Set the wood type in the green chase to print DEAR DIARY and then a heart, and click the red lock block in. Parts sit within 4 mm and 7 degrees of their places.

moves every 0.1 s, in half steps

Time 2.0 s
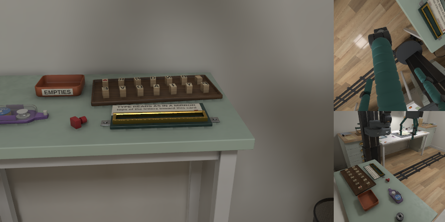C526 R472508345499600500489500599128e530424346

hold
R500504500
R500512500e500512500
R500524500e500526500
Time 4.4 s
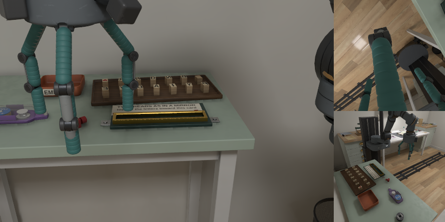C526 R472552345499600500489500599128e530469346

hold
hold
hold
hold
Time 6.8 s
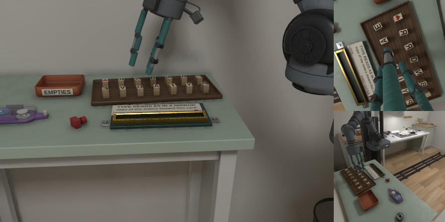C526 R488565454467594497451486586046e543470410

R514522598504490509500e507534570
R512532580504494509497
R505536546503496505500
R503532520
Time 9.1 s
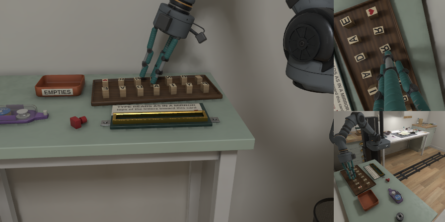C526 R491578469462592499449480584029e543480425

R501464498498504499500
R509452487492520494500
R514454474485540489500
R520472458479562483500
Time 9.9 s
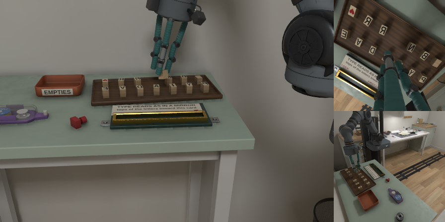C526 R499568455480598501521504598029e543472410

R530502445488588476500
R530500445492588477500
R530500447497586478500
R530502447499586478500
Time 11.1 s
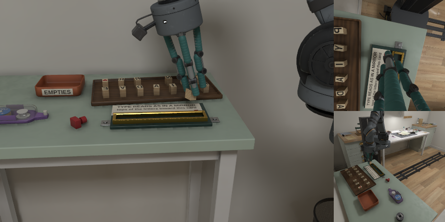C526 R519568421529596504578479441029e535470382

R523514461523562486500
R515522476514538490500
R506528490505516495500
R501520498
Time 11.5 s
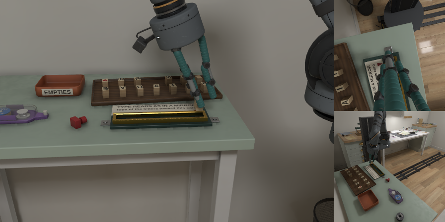C526 R522571415537593505555482419029e532472379

R500506500500502502500
hold
hold
R498506500
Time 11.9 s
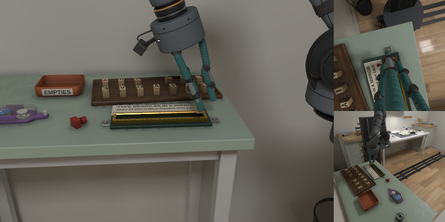C526 R522573415536593504554483418029e533472379

R500512500498502499500
R502514500
R502514500
R502512500
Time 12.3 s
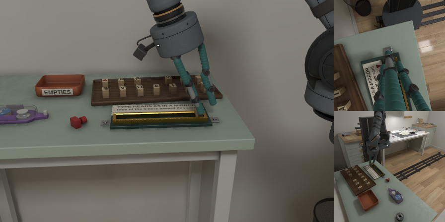C526 R522576415537593503553481417029e531474381

R502508500
hold
R500502500
hold
hold
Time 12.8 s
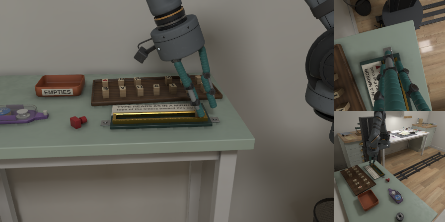C526 R523577415537593503553482417029e531474381

R500500500500500500512
hold
hold
hold
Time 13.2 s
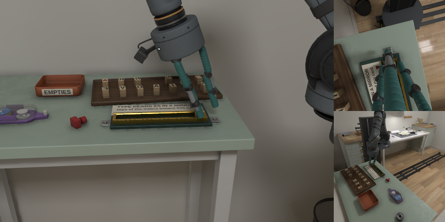C526 R523577415537593503553482417041e531474381

hold
hold
R500480500
R497464503498494500500
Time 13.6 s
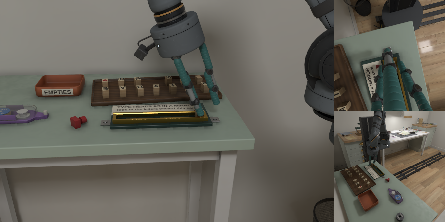C526 R522574415537593503554482418041e532474380

R480466511487470507500
R462478520476446512500
R449490527473428517500
R444500531472418519500
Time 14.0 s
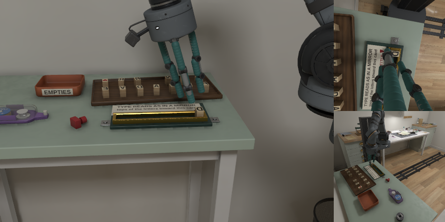C526 R514570419527596502585477452041e533471383

R442502531474414521500
R442502531478412520500
R442502531481412521500
R442502531483410523500
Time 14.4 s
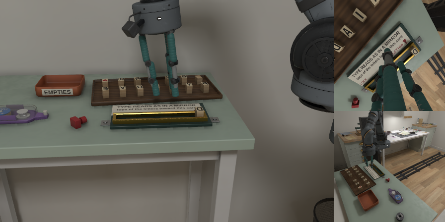C526 R501570426513599499598488518041e531473390

R442500531488410526500
R442500531492410525500
R441500529496412524500
R441502529498412525500
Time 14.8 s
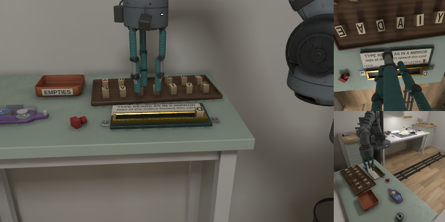C526 R489570431499600497571503571041e530474397

R442500531500410527500
R442500531505410528500
R442500531509412529500e495516528
R442500531513412528500
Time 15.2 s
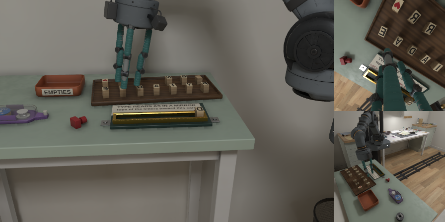C526 R475570439481598494501507600041e529477405

R439500530517412529500
R442500531519414528500
R448500530519424526500
R454500524518434522500
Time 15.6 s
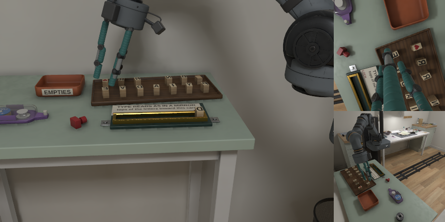C526 R463570445468594491444489582041e527481412

R468510514515454517500
R484520508509476510500
R495516503503490505500
hold
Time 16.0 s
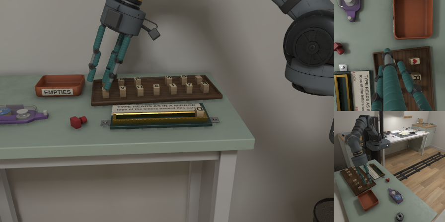C526 R460573446464593490432481570041e526484416

hold
hold
R498508500
R498514500500502500500
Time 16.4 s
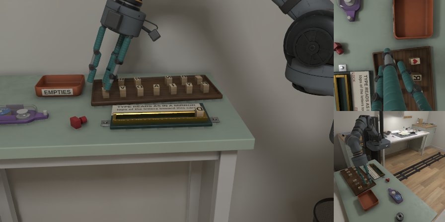C526 R459574447463593490432480570041e526484416

R498518500
R500516500
R500512500
R500508500502500500485
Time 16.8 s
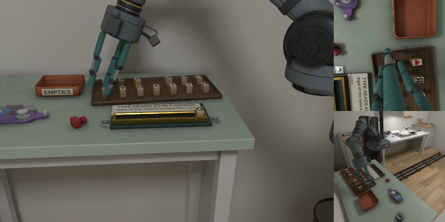C526 R459577447463593491432480571041e525485416

hold
R500502500
R500502502
hold
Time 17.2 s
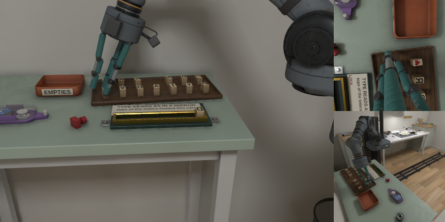C526 R459578447463593491432480571029e525485416

hold
R500502500500500500496
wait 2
R500484500
R504464499
R521452486500502500500
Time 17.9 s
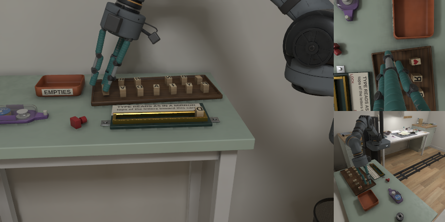C526 R460574447463593491432480571029e526484415

R543452473498504500500
R567470456498506500500
R586490448500508498500
R593500442500508498500
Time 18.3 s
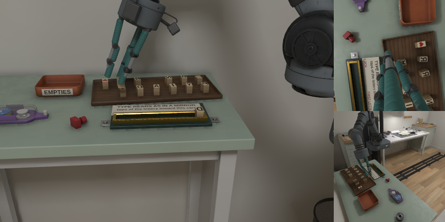C526 R473568439462592493436479574029e537472405

R592500440497508497500
R595500441497508497500
R595502441500508498500
R595502441500508498500
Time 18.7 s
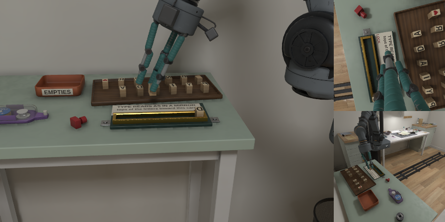C526 R494568426461592496442479578029e550463392

R593502444497508497500
R582508451497506497500
R566516459498506499500e522494457
R539526476e498500482
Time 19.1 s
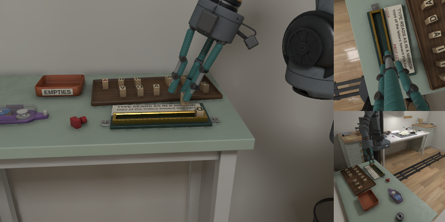C526 R512569416461592498446479582029e560459380

R516530488e485504506
R504522499
hold
hold
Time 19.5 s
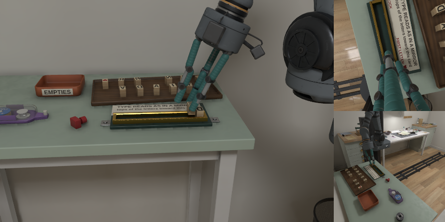C526 R514573414462592497446480582029e558460382

R500498500
hold
hold
R502506501500502500500
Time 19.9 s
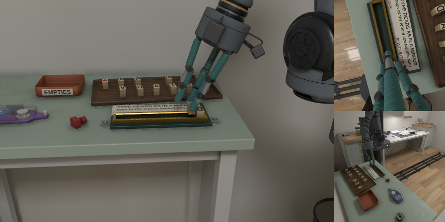C526 R514573414462592497446480582029e558460381

R502510501500504500500
R502512501
R502514500
R504514499e491506504
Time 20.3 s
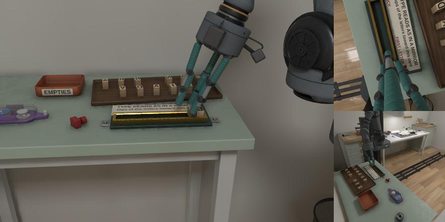C526 R515575414462592498447480583029e557461384

R504510501e492506500
hold
hold
hold
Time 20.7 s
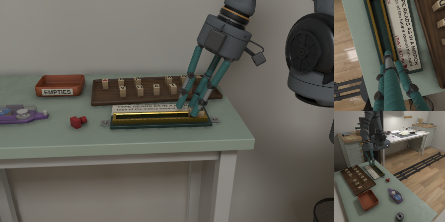C526 R515577414462592498448480583029e556461383

R500502500500500500512
hold
hold
hold
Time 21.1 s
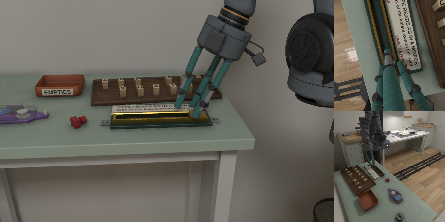C526 R515577415462592498448480583039e556461384

hold
hold
R498482500
R496464507
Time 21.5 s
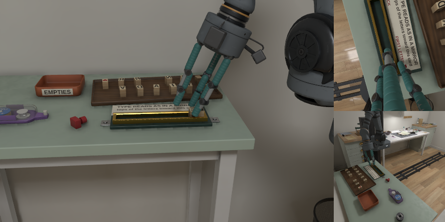C526 R515575415462592498448480583041e557461382

R483466531e496502493
R467478560
R456490581
R449498593
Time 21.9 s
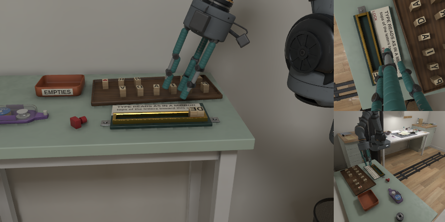C526 R509570426462593498447481583041e554463387

R448500596
R447500594
R451500586502498501500
R461502574
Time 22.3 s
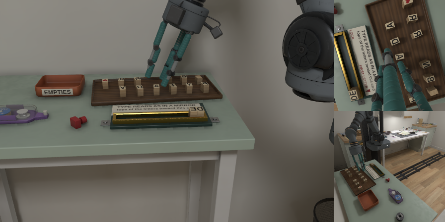C526 R496570448463593497446481582041e547469404

R473510548
R485518524
R494514510
hold
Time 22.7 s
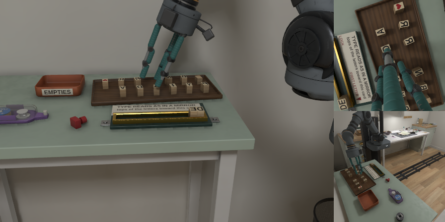C526 R494573453462593497446480582041e544473411

hold
R500506500
R500516500
R500520500500502500500
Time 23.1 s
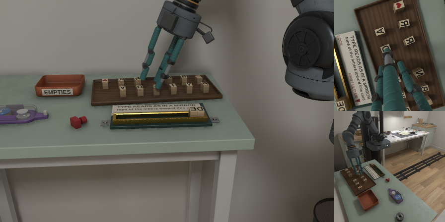C526 R494575453462593498447480582041e544473411

R500518500
R500512500
R500508500500500500485
hold
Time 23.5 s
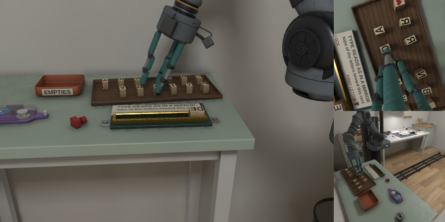C526 R494578453462593498447480583040e543475412

R500502500
R500502500
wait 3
R498502500500500500496
hold
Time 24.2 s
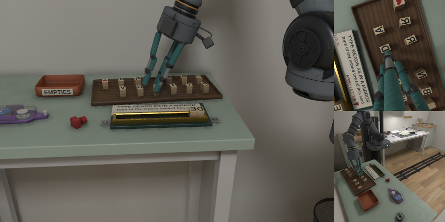C526 R494578453462593498447480583029e543475412

hold
R500482500
R501462496
R510452475
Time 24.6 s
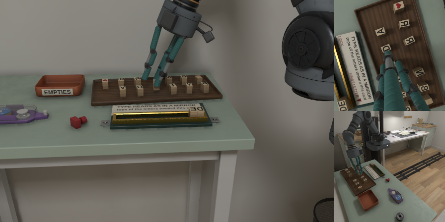C526 R494573452462592498447480583029e544473410

R522454449
R534472420
R541492399500498498500
R543500392
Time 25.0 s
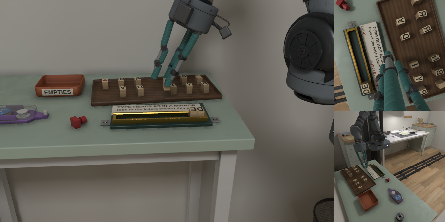C526 R502568434461592499447479582029e550465395

R544502396
R540508405497498497500
R532516422
R519526452
